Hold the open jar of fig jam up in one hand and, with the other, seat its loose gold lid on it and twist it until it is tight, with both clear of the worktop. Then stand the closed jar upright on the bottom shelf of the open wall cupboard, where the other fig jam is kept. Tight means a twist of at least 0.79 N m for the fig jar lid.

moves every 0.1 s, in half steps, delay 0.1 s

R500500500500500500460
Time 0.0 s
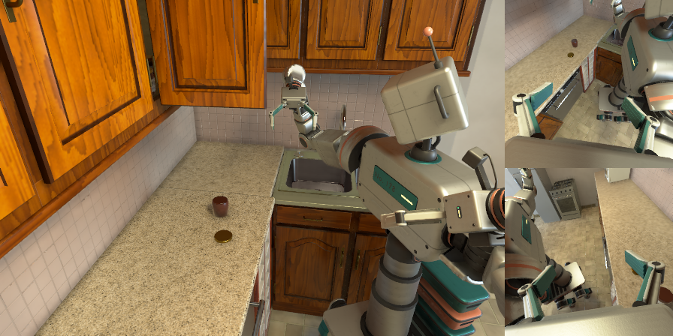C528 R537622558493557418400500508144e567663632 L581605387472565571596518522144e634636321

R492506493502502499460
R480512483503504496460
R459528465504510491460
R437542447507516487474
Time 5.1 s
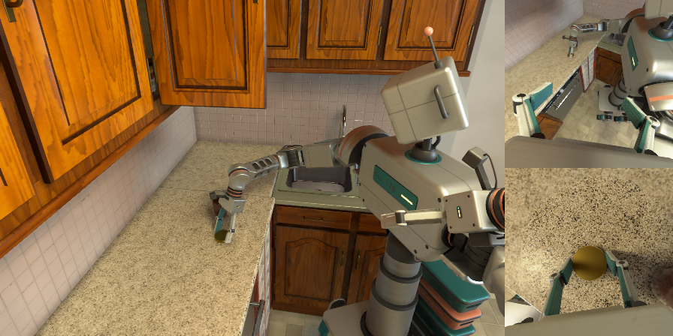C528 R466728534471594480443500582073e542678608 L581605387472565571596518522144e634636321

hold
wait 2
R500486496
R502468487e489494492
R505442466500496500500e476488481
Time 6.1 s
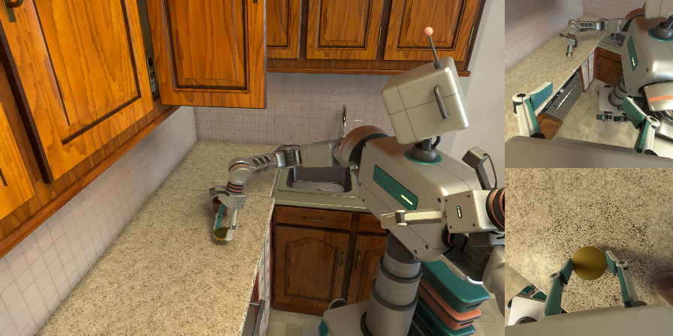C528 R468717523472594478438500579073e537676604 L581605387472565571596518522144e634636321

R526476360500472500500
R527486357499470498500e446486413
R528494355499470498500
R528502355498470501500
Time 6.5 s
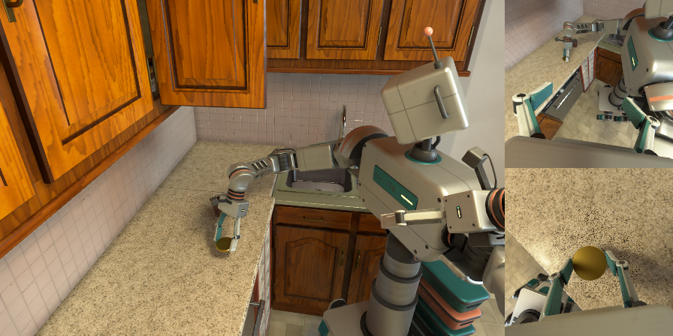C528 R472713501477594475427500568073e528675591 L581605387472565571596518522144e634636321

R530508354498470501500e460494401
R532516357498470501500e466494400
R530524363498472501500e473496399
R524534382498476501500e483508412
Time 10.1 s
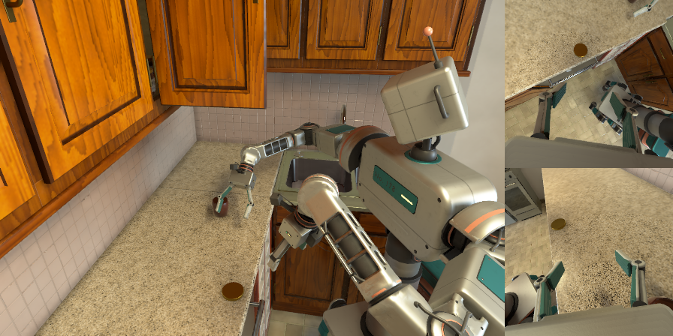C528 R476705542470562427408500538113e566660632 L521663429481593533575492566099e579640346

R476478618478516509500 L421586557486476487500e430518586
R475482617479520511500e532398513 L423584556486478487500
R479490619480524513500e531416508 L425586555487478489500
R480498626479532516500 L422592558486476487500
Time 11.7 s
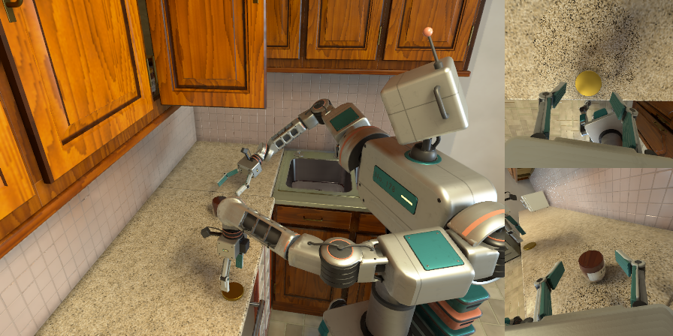C528 R470705586436535431427500568113e581634638 L481713461495600502537500593099e551650409

hold
hold
R495514494 L499516498
R486530487500502500500 L497532499500498500500
R476554476 L497552499
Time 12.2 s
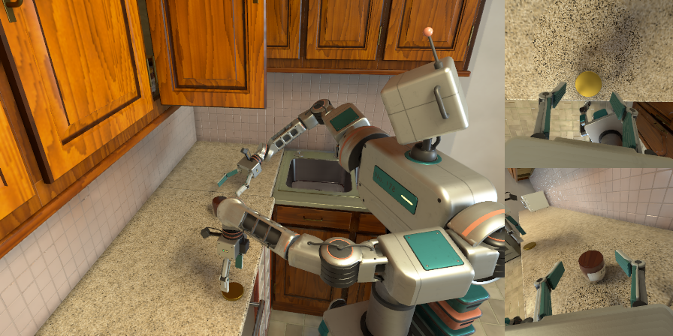C528 R469705586436535431427500568113e580634638 L481714461495600502537500593099e551651409

R469572466498504501500 L496560502
R465576464 L498562501
R465570464 L496556500
R466560466 L497544499
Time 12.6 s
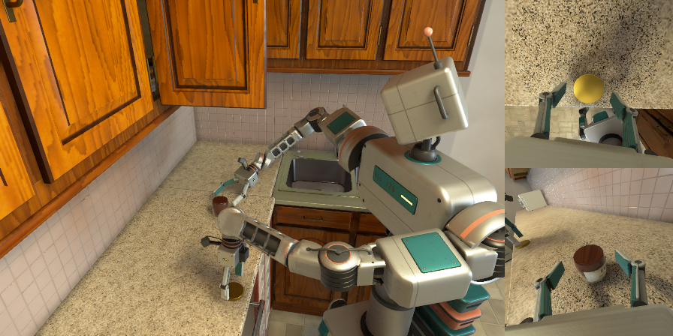C528 R465716581435534432428500569113e576644637 L480723461495600502536500593099e552655410

R469550466 L497530499
R475536474 L500518500
R484524481
R491512491
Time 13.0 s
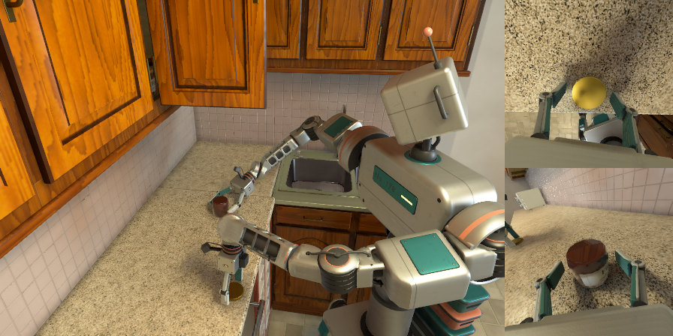C528 R460724576435534432428500569113e571653635 L480728461495600502536500593099e552659412

R495506496502502499500
hold
R499502498500502500460 L500500500500500500460
R500502500500500500460 L500500500500500500460
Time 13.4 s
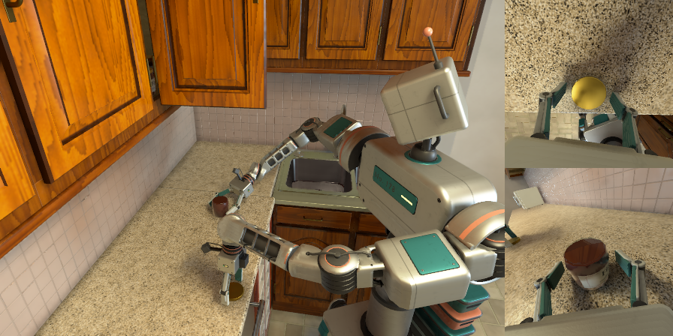C528 R459725575435534433428500570113e570655635 L480728461495600502536500593099e552659412

R500502500500500500460 L500500500500500500460
R500500500500500500460 L500500500500500500460
R500500500500500500460 L500500500500500500490
R500500500500500500490 L500500500500500500490
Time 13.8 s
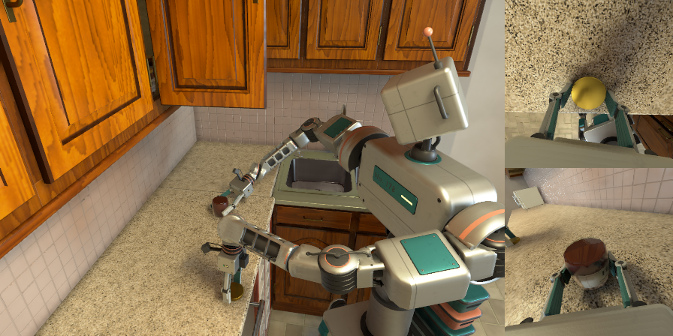C528 R459725575434534433428500570071e570655635 L480728461495600502536500593074e552659412

R500500500500500500490 L500500500500500500490
R500500500500500500490
hold
hold
hold
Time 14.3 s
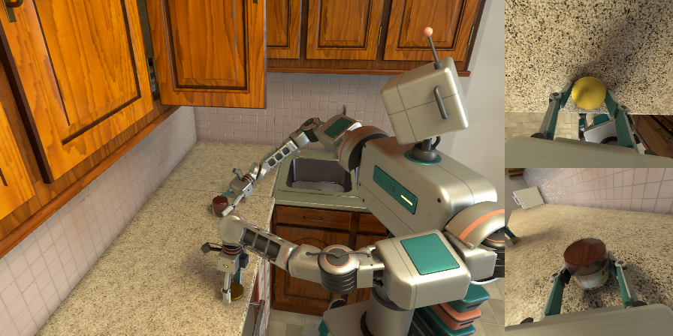C528 R459725575434534433428500570071e570655635 L480728461495600502536500593074e552659412

hold
R503486496 L500492500
R503470489 L500482500
R509448470500496500500 L502468499e499490494
R516430449501490502500 L502454499500498500500
R528428420500482500500 L504440500502496499500
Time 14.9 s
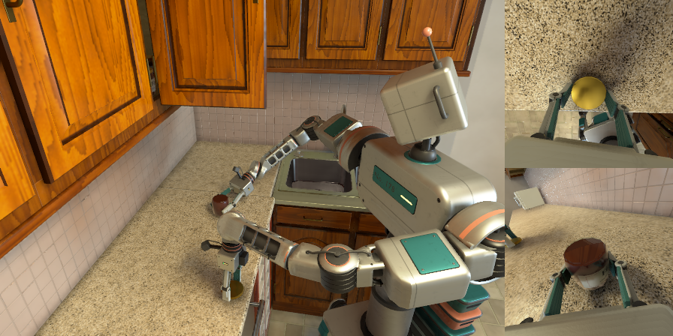C528 R460720573435534432428500569071e571653635 L480725461495600502536500593074e552658411

R535434398498476501500 L505428502500494500500
R540444382498472501500 L509420504500492500500
R543450374498470501500 L511414508500490500500
R545456369500470500500 L514412509500488500500
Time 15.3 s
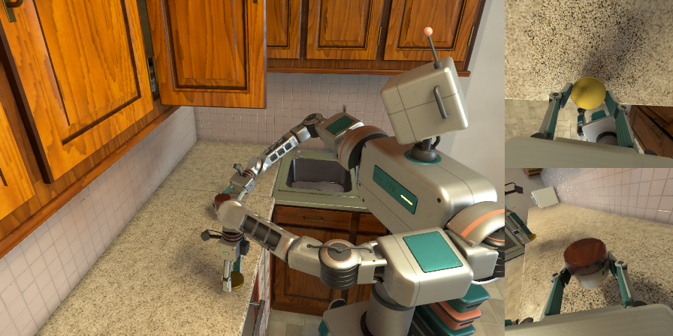C528 R465711557444534425420500560071e571650636 L481714461494600502533500595074e552653409

R542460368500470500500 L514410511502486499500
R541464366500472500500 L516410510500484500500
R541468366500474500500 L516410510500484500500
R540472364500476500500 L516412510499484498500
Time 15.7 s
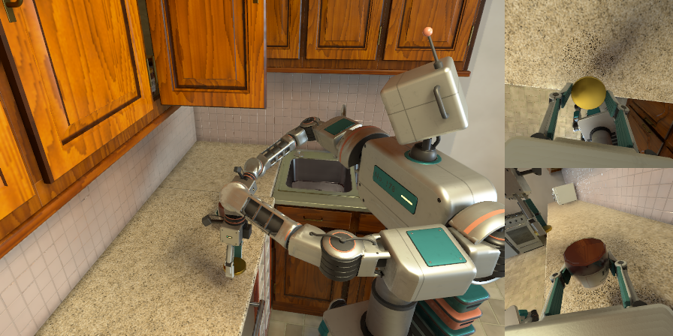C528 R472705535457534417411500546071e568654634 L483700463494600502525500597074e551644408

R538472365498476501500e445524468 L517412511499484498500
R537476363498478501500e440522463 L517414511499484498500
R535478364500478500500 L514420511500486500500
R536482362500480500500 L514430509500488500500
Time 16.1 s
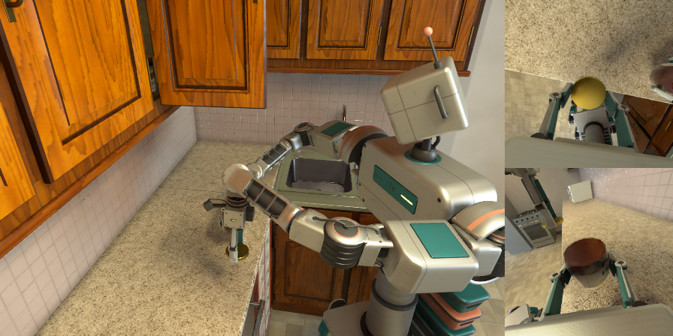C528 R478701514468534412406500534071e559658629 L485686465494600501517500599074e552635409

R536484362500482500500 L513442507500488500500e503472510
R535486363500482500500 L510456506500490500500
R533488364501484502500 L507466505
R531490364501486502500 L506474503500494500500
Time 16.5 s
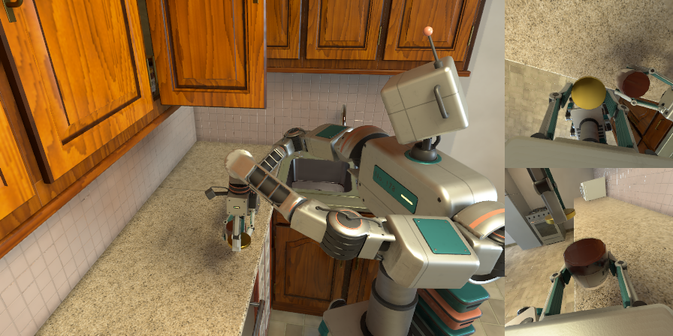C528 R483699492477534409403500524071e548661620 L487677466494600501510500599074e552630410

R528490371500488500500 L504478503500494500500
R525492388500488500500 L505490502
R519492411 L504500503500496500500
R513494439498494501500 L504510503
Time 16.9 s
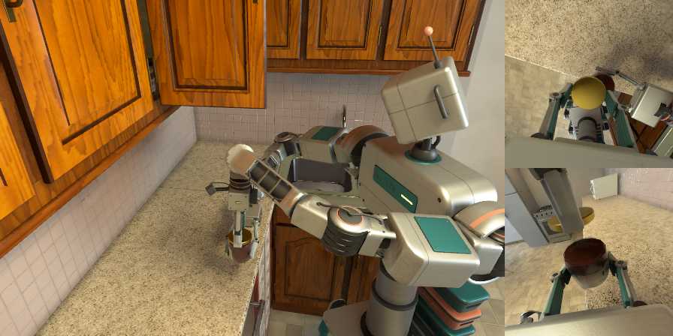C528 R487698472484535408401500517071e535661608 L488674466494600500508500600074e553628411

R507496462 L501516502
R505498479 L503518501
L500518500
L500516500
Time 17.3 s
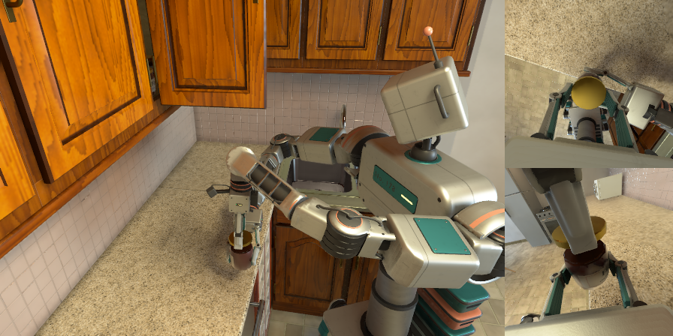C528 R489698465486534407401500515071e531661602 L488676467494600500507500600074e552629411

L500512500
hold
hold
hold
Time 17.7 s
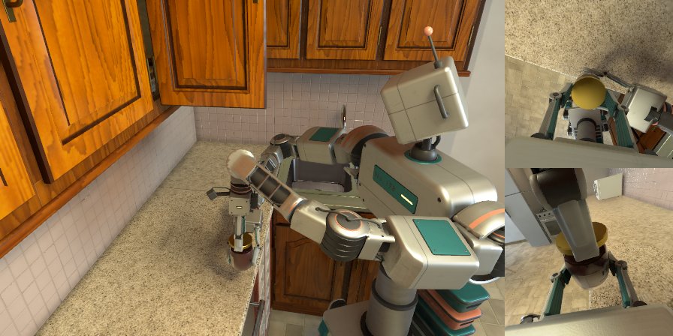C528 R489698465486534407401500515071e531661602 L488678467494600500507500600074e552631410

hold
L504510498
L504520498
L504528498
L502528499
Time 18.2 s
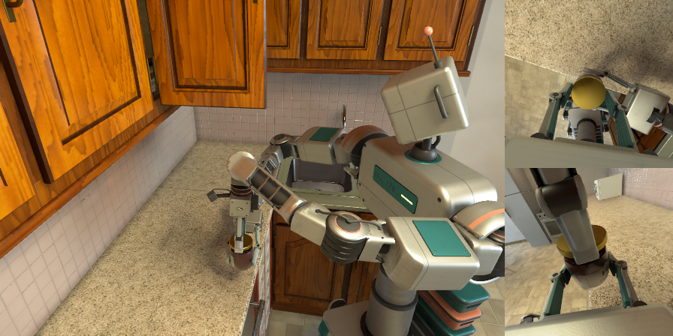C528 R489698465486534407401500515071e531661602 L488680466494600500507500600074e552632409

L503520501
L502510504500502500500
L502504504500512500500
L501504502500522500500
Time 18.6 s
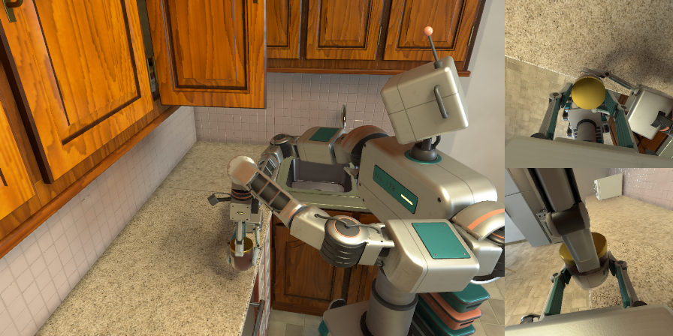C528 R489698465486534407401500515070e531661602 L489683467494600500507500600074e552634409

L501502502500536500500
L502502499500546500500
L502502499500552500500
L502502499500554500500
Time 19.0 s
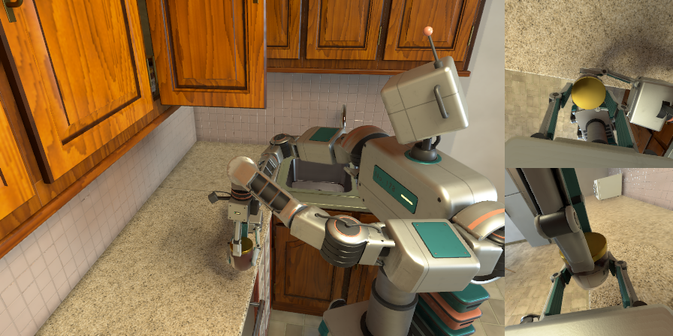C528 R489698465485534407401500515069e531661602 L489683467494600502526500597074e552633408

L501502502500554500500
L501502502500554500500
L503502501500554500500
L503502501500554500500
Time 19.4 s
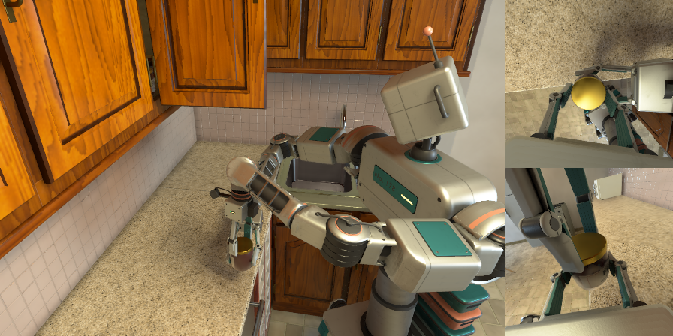C528 R489698465485534407401500515069e531661602 L489683467495600503553500585074e552632407

L502502499500554500500
L503502501500556500500e498500501
Re497490499 L503502501500556500500
L503502501499556498500
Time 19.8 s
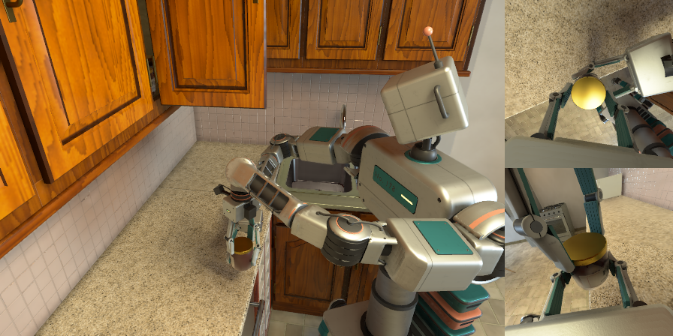C528 R489698465485534407401500515069e531661602 L489683467496600505575500566074e552631407

L502502499501554497500
L502502499502554499500
L503502501500554500500
L502502499500554500500
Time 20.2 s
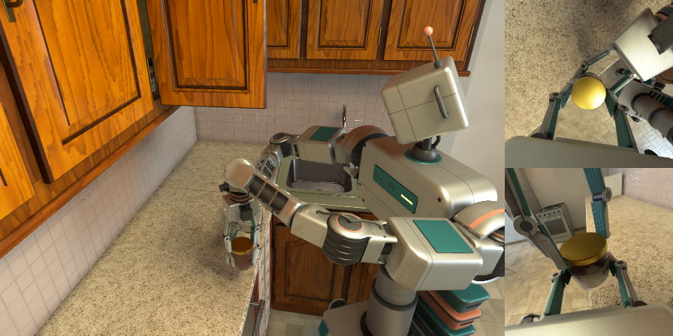C528 R489698465486534407401500515069e530660602 L489683467497600506591500541074e552631407

L503502501500554500500
L503502501500556500500
L503502501500556500500
L503502501499554498500
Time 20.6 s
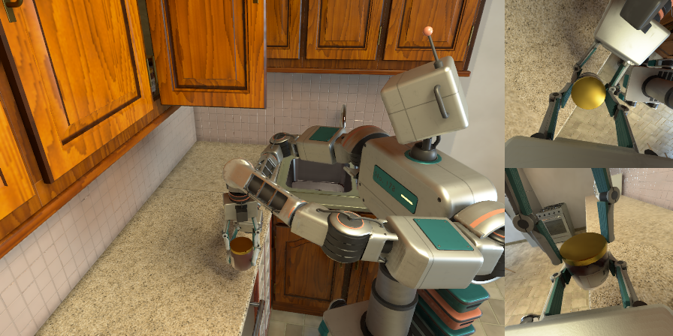C528 R489698465485534407401500515069e530660602 L489683467499600506599501512074e552629407

L503502501499554498500
L503500501499554498500
L503500501500556500500
L503502501500556500500e501504506
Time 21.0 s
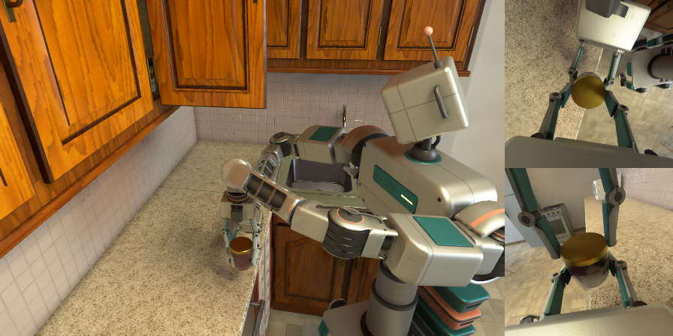C528 R489698465484533407401500516070e530659602 L489683467501600506599500484074e553628409

L503502501502558499500
R502496499502496499500 L504502503502558499500
R502496499 L504502503500548500500
L505502502500538500500
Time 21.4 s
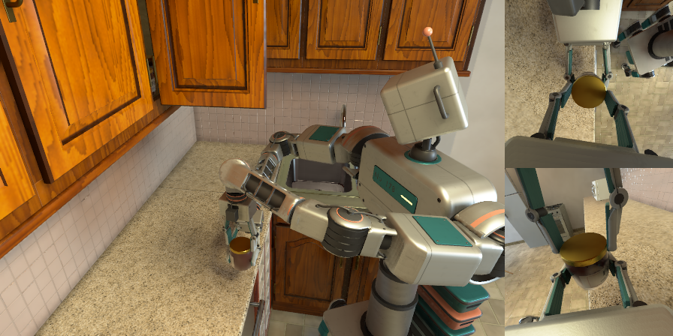C528 R488698465483534407402499517070e530658602 L489683467502600506590500457075e553628410

L505502502500530500500
L504504500499526498500
L503502501499522498500
L504502503500522500500
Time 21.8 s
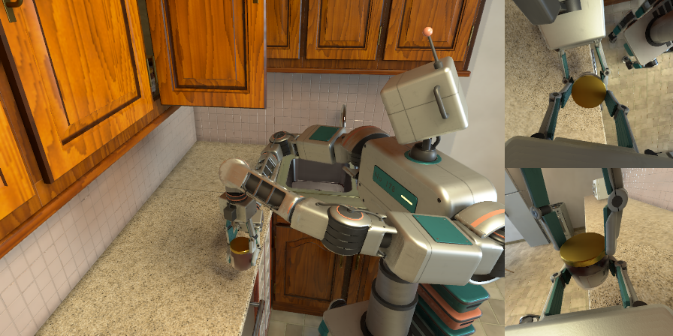C528 R489698465485534407401499516070e530658602 L489683467503600506583501444074e553627411

L503502501500522500500
L504504498500524500500
hold
L503502501500514500500
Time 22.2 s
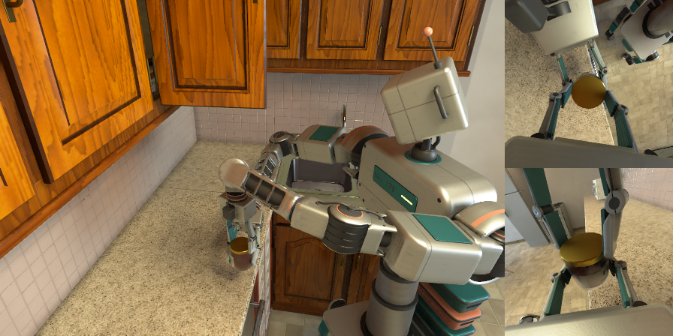C528 R489698465484534407401499517070e530658602 L489683467503600505577501436074e553627411

hold
hold
hold
hold
L504504500499522498500
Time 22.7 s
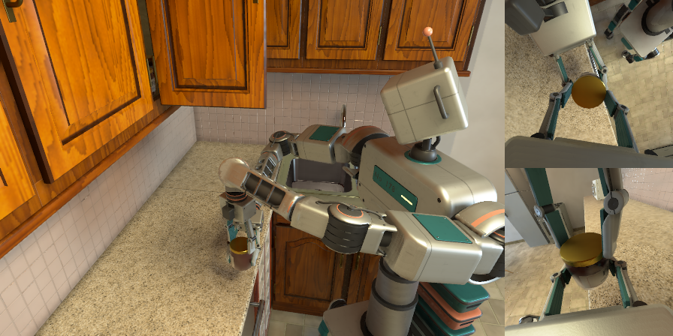C528 R489698465484534407401499517070e530658602 L489683467503600505575501434073e553626412

L504504500499538498500
L504502500499552498500
L504502503499554498500
L503504501499542498500
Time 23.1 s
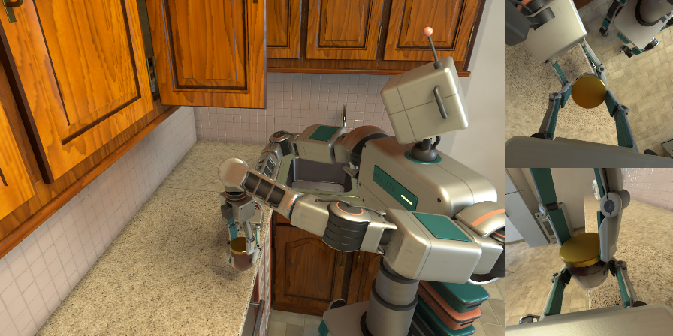C528 R489698465484534407401499516070e530658602 L489683467504600504562501422075e553626413

L503504501500528500500
hold
L504502498500514500500
hold
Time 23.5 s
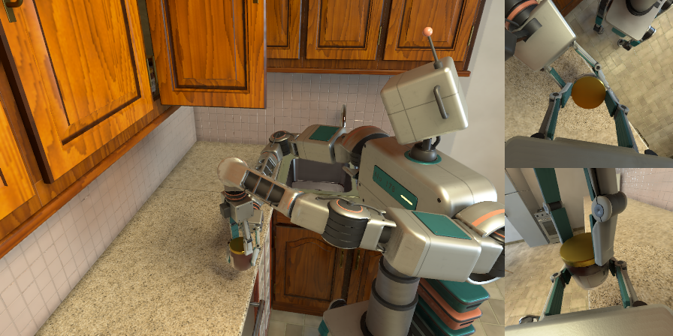C528 R488698465484534407401499517069e530658602 L489683467505600504551501414074e553625414

L502504499499510498500
hold
hold
hold
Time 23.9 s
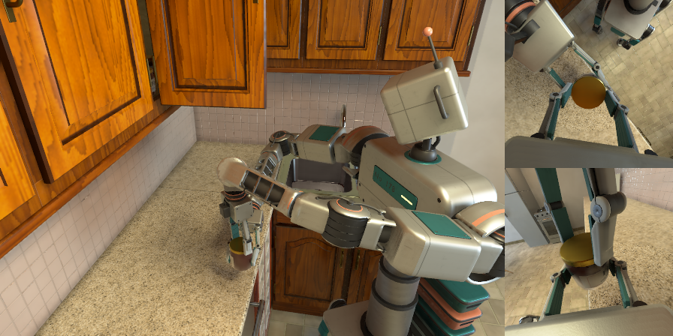C528 R488698465484534407401499517069e530658602 L489683467505600504549501413074e553625414

L504504498500506500500
hold
hold
hold
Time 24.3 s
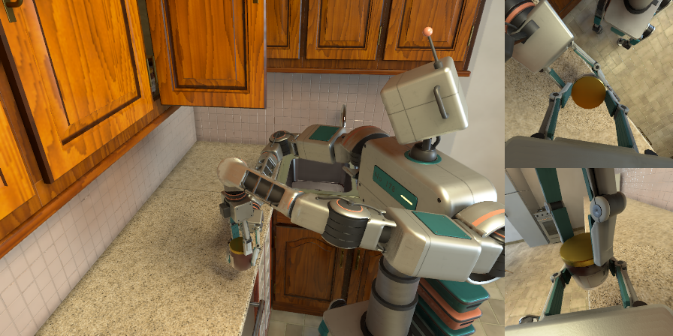C528 R488698465484534407401499517069e530658602 L489683467505600504549501413074e553625414

L503504501500540500500
L502504499503570501500
L503504501503570501500
hold
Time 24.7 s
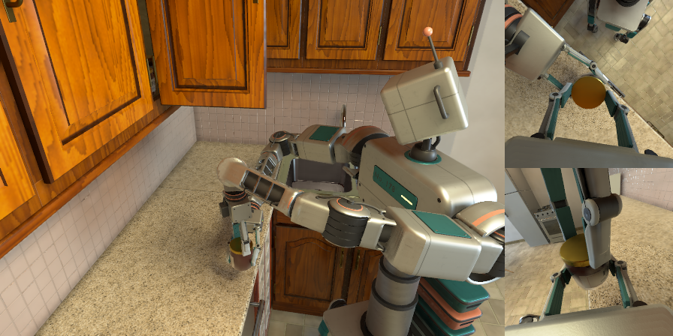C528 R488698465484534407401499516069e530658602 L489683467506600504530502405074e553625415

hold
L502502499
hold
hold
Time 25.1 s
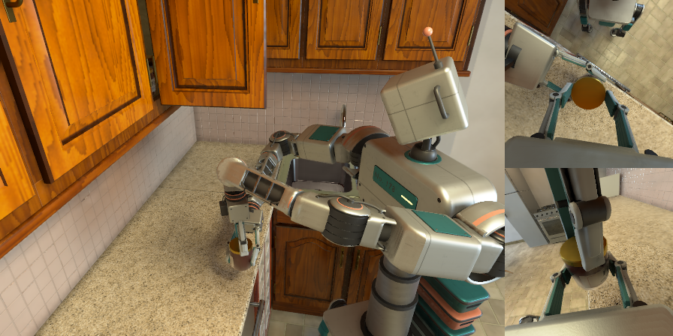C528 R488698465484534408402499517069e530658602 L489683467506600504519502402074e553624415

L502504499500506500522
hold
hold
hold
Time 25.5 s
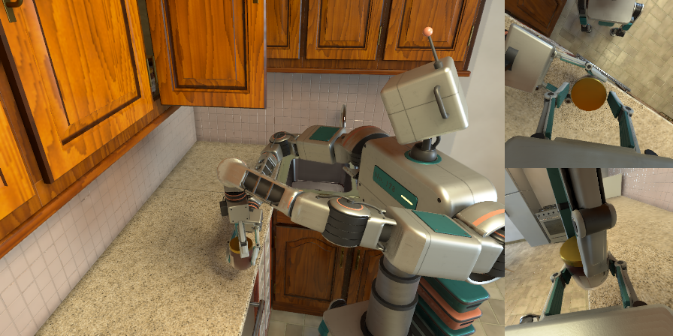C528 R489697465486534407401499515069e530659602 L489683467506600504518502402095e553625415

L500498500
hold
L500496500
L500484500e501500502
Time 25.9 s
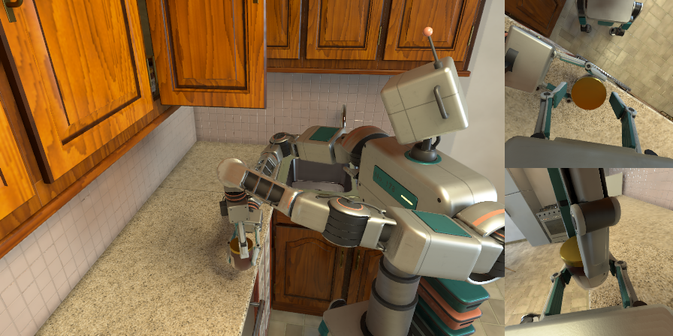C528 R489698465486534407401500515069e530660602 L489683467506600504517502401096e553625415

L504468498
L525450492500504500500
R499496503 L551438480500510500500
R489492510500502500500 L580438467500516500500
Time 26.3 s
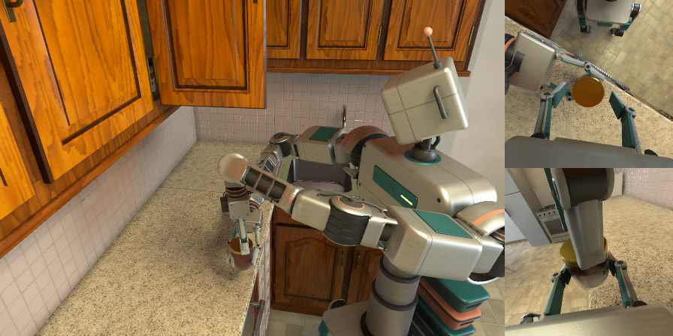C528 R489698465486534407401500515069e530660602 L491678466506600503516502401096e554623414

R475486522500506500500 L600444459500520500500
R451474541500512500500 L612452455500524500500
R430462561500516500500 L613458457500524500500e528474393
R416446577500520500500 L600466462499520498500e526482415
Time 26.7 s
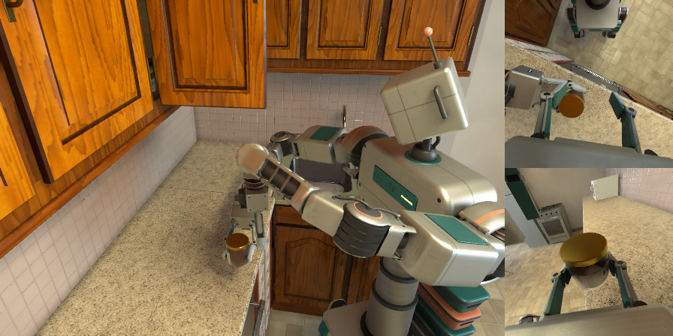C528 R484695469482534408402500519069e531659604 L506669460505600503505503400096e557616397

R410434587500524500500 L581472469499516498500
R415418592500528500500 L554482479
R422404592500530500500 L534488487501506497500
R436392590500530500500 L519494493501504497500
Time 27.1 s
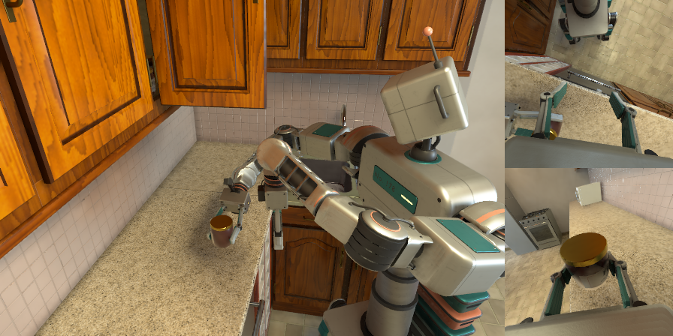C528 R470685482471534411405500531069e535654610 L518665456505600502496502400096e560614385

R445382585500530500500
R455376582500530500500
R463372580498532501500
R468368577498532501500
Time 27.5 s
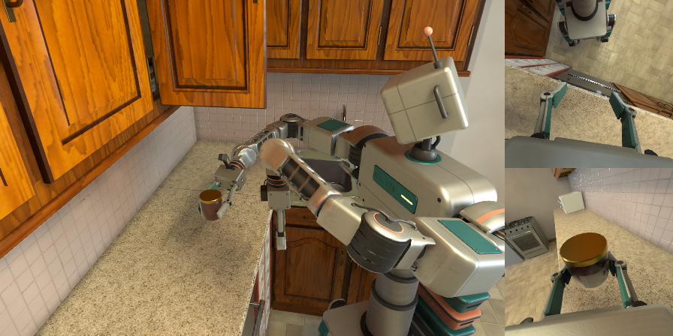C528 R461667496456535417412500547069e541643616 L520664455506600502495503400096e561613383

R475364574498532501500
R481362571500534500500
R484360569500534500500
R489358566500536500500e524456512
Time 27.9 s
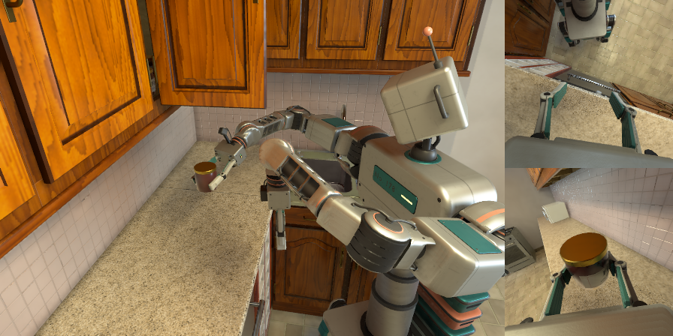C528 R457646508442535426421500562069e547635621 L520664455506600502495503400096e561613383

R491356565500536500500e519452506
R493356565500538500500
R495356564500540500500
R496356563498540501500
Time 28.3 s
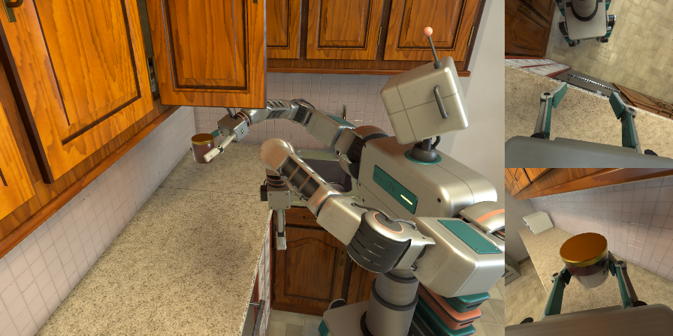C528 R456624518429535439435500576069e550628623 L520664455506600502495503400096e561613384

R498356562498542501500
R499356559500544500500e497426472
R499356559500548500500e497414463
R500358556501550502500e497406454
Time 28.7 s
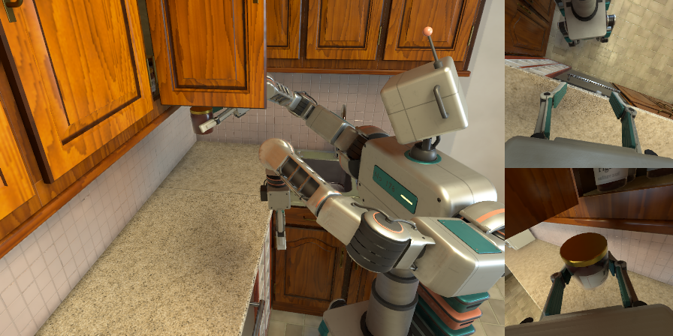C528 R455601528417535457454501589069e550619620 L520664455506600502495503400096e561613384

R497362556501552502500e497404447
R496370554501552502500e500400439
R495380550500552500500e504400435
R494394544502548499500
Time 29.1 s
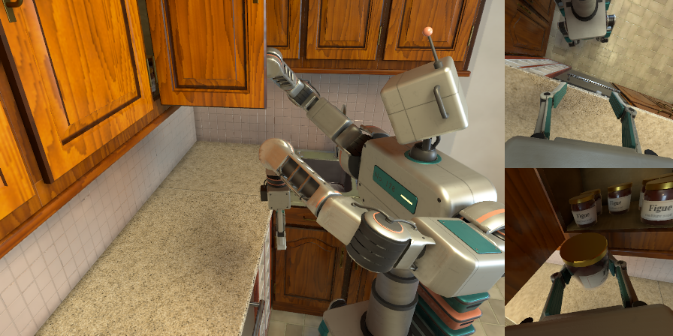C528 R454580538408534482481501598069e550605613 L520664455506600502495503400096e561613384

R494410537502544499500
R496434527503532501500
R496456518501522502500
R498476510501512502500
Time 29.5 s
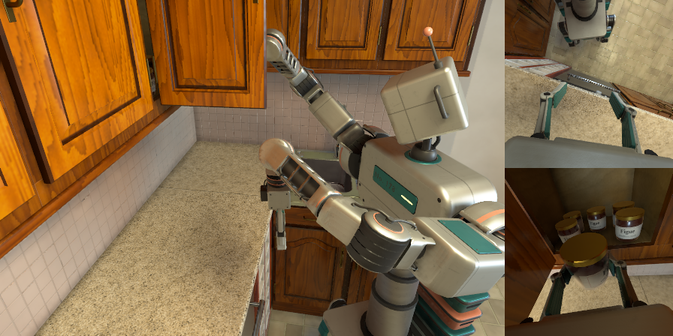C528 R454566543406535503503500600069e551591603 L520664455506600502495503400096e561613384

hold
hold
hold
hold
